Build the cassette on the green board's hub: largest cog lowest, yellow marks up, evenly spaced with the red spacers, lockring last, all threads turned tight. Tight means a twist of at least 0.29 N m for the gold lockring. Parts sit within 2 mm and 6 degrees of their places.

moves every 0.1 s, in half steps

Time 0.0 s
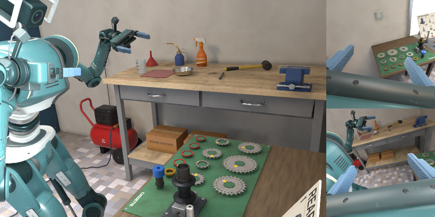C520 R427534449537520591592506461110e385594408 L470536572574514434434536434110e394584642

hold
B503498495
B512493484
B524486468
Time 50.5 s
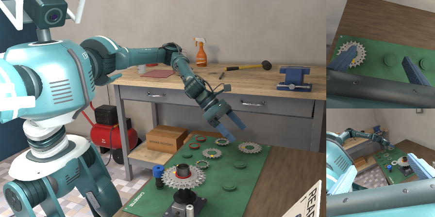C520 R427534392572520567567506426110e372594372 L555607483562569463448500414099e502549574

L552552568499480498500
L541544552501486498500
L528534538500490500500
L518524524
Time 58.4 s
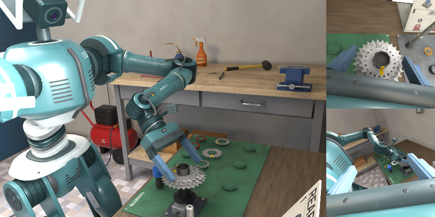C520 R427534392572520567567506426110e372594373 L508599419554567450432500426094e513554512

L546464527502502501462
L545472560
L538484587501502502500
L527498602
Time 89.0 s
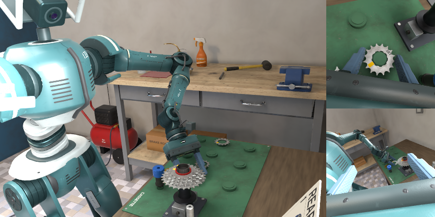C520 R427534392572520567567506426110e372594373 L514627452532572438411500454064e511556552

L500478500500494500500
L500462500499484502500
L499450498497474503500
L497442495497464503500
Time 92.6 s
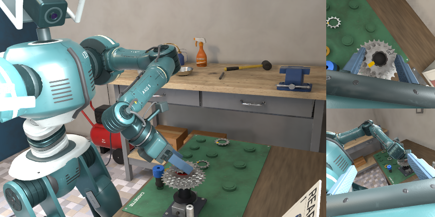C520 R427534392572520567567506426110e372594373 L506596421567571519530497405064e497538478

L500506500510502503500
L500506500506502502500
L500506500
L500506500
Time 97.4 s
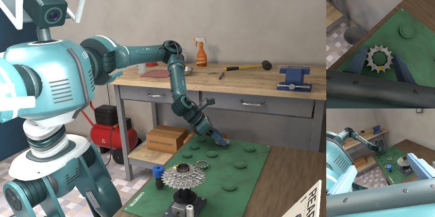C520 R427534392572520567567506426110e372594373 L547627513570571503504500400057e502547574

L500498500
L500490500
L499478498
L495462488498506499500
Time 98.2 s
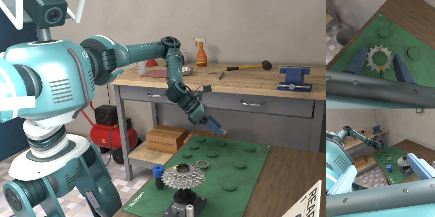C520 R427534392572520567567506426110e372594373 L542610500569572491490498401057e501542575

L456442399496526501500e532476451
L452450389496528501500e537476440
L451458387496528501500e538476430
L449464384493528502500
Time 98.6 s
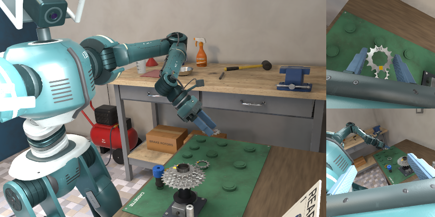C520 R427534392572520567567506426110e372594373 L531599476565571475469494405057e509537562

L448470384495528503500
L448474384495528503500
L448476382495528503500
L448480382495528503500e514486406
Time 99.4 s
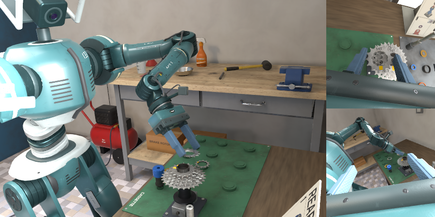C520 R427534392572520567567506426110e372594373 L510592427547571448436487425057e516533523

L474502440498512501500
L483506461
L490506478
hold
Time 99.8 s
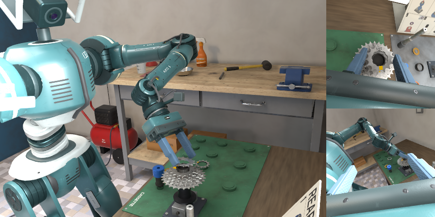C520 R427534392572520567567506426110e372594373 L506593419545571445433486427057e515535514

hold
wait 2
L500500500
L500504500500502500500
L499508502
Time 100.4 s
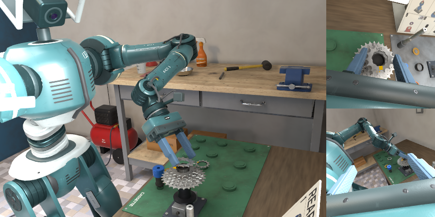C520 R427534392572520567567506426110e372594373 L506593419545571445433486427057e515535514

L499510502499502498500
L500508500
L500506500
L500504500
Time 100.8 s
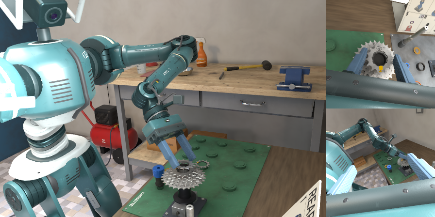C520 R427534392572520567567506426110e372594373 L506595420545570444432486428057e515536514

L498502499
hold
L499500498
L499502498505500497500
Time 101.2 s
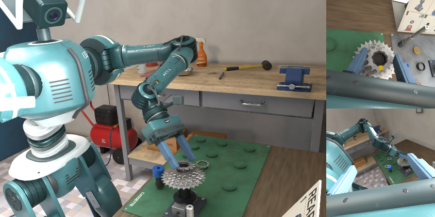C520 R427534392572520567567506426110e372594373 L506595419545570444432486428057e515536514

L499502498509500492500
L499502498510500488500
L498502499509500490500
L500504500508500494500
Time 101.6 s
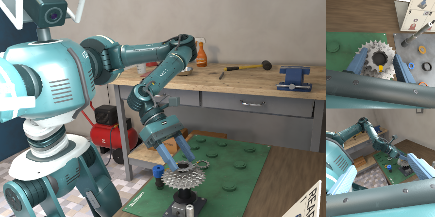C520 R427534392572520567567506426110e372594373 L506596419549571449431495427057e513534510

L500506500506500495500
L500508500503500497500
L500510500
hold
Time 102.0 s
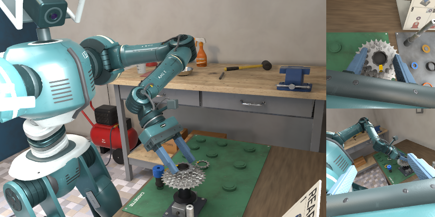C520 R427534392572520567567506426110e372594373 L506598419551571451431500427057e513535508

L500502500
hold
hold
L500500500500500500515
hold
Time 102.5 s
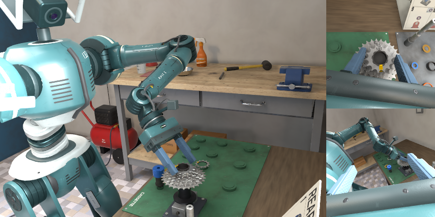C520 R427534392572520567567506426110e372594373 L506598419551571451431500427062e513535508

hold
hold
L501494504
L504484514
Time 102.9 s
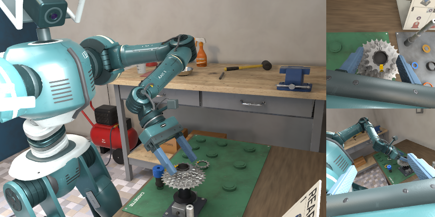C520 R427534392572520567567506426110e372594373 L506597420551571451431500427072e513535508

L510476530500502500492
L515474548500506500500
L521484569500508500500
L527500590502510501500
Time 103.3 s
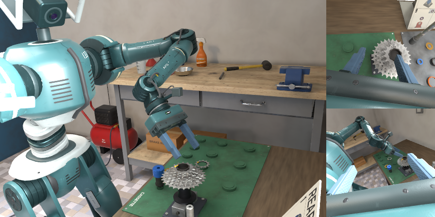C520 R427534392572520567567506426110e372594373 L510593432549571449428500431064e515531521

L530516601502512501500
L531530604502514501500
L530544601502514501500
L527554596502512501500e471522617
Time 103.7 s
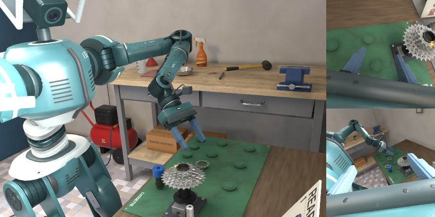C520 R427534392572520567567506426110e372594373 L516600455543572445421500438064e513534549

L525560589502512501500
L524564578500512500500
L519564562500510500500
L514558544502508501500
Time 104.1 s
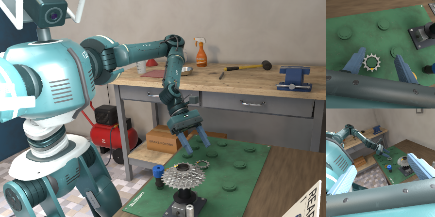C520 R427534392572520567567506426110e372594373 L520614471538572442416500445064e506540569

L510546530
L505532518e490524514
L502520509500500500500e493522510
hold
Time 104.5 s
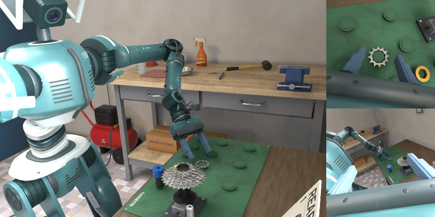C520 R427534392572520567567506426110e372594373 L521620474537572442416500446064e503545572

hold
hold
hold
L504512493
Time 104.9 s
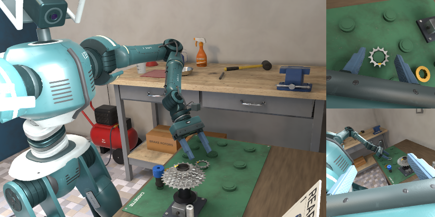C520 R427534392572520567567506426110e372594372 L522620474537572442416500446064e503545572

L508526486
L506530487
L504526493
L502516499
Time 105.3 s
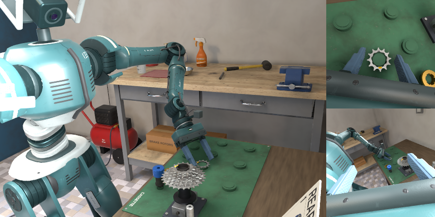C520 R427534392572520567567506426110e372594373 L523626472537572442416500447064e506548568

L500508500499500502477
hold
hold
hold
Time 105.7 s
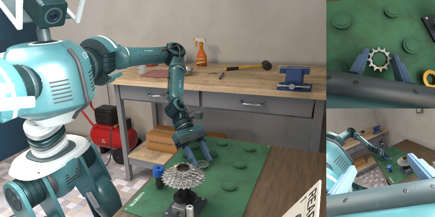C520 R427534392572520567567506426110e372594373 L523627472537572442416499446049e506548568

L500498500
L500490500
L500480500
L497466495500498500500
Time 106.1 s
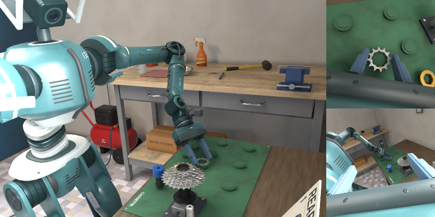C520 R427534392572520567567506426110e372594373 L523624472537572442416499446049e505547569

L495450488498496501500
L491434474497494503500
L488424459497490503500
L481420440496488505500
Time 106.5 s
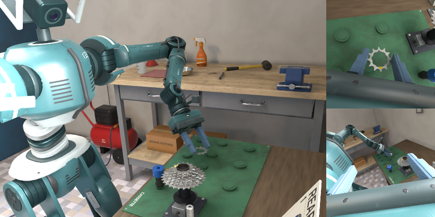C520 R427534392572520567567506426110e372594373 L520609464539572442419496441049e507542567

L477424426496488505500
L473432417496488505500
L471440410496488507500e530466400
L469452403494488505500e524470386
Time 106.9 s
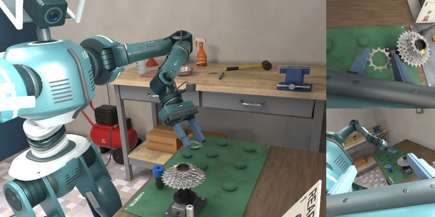C520 R427534392572520567567506426110e372594373 L515594446541572444425491434049e514535548

L468462400494488505500e515480381
L470476407494488505500
L474488415496490505500
L477502430497494503500
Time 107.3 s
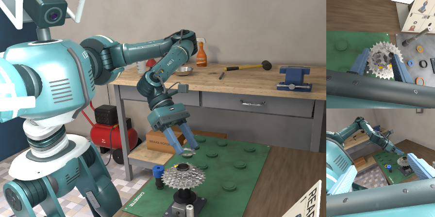C520 R427534392572520567567506426110e372594373 L508590426543572446431487428049e516532524

L482512449498496501500
L489514467
L495514484
hold
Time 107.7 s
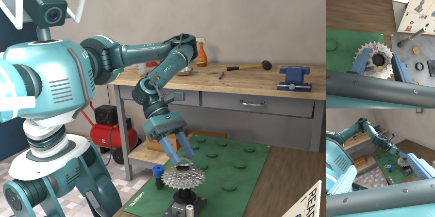C520 R427534392572520567567506426110e372594373 L506593420544572446432486428049e515535515

L500502500
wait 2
L500502500500498500500
L500506500
L500510500498498499500
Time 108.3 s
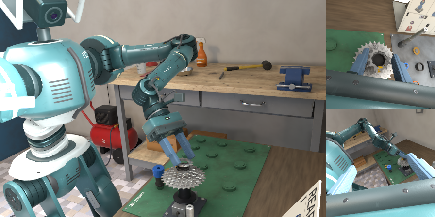C520 R427534392572520567567506426110e372594373 L506594420544572446433486427049e515535514

L500510500
L500506500
L500504500
L499502498
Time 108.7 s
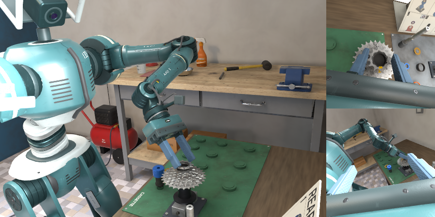C520 R427534392572520567567506426110e372594373 L506595420544571445433486427049e515537514

hold
L499500498
L498502499503500497500
L498502499508500494500
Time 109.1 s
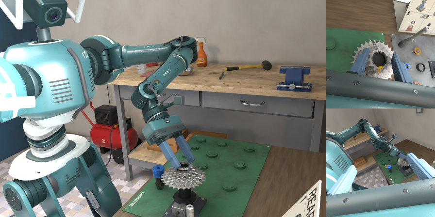C520 R427534392572520567567506426110e372594373 L506596419545571446433487427049e515537513

L499502498511500491500
L499502498511500491500
L498504499509500492500
L500504500506500494500
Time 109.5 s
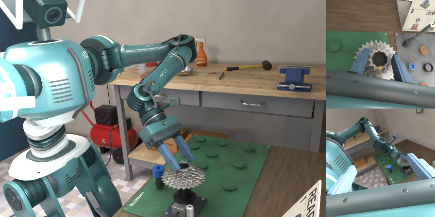C520 R427534392572520567567506426110e372594373 L506596419550572452433497426049e513535508

L500504500
hold
hold
L500502500500500500515
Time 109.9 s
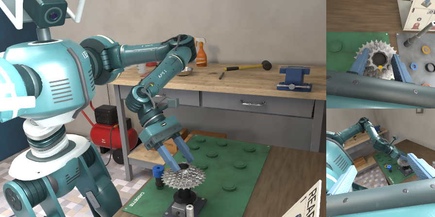C520 R427534392572520567567506426110e372594373 L506597419551572453433499426049e513534507

hold
hold
hold
L499496502500500500490
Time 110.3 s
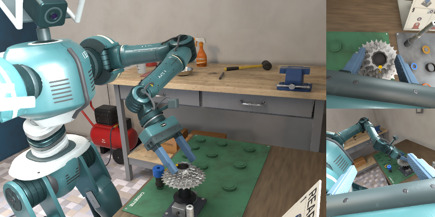C520 R427534392572520567567506426110e372594373 L506597419551572453433499426064e513535507

L497484510501500502500
L495474524505498506500
L490474547511496512500
L483486570519492520500
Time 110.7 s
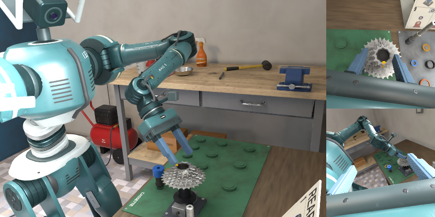C520 R427534392572520567567506426110e372594373 L505593425548576457434499425054e514531512

L475506595524488530500
L471528610530484538500
L471548615531484541500
L472566606531484543500
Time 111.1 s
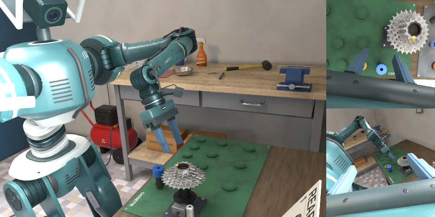C520 R427534392572520567567506426110e372594373 L499597447530593478442499418054e516531525

L475578589529486542500
L482582568524488537500e502540528
L490574541519490527500e502536509
L495560517511492518500e502532501
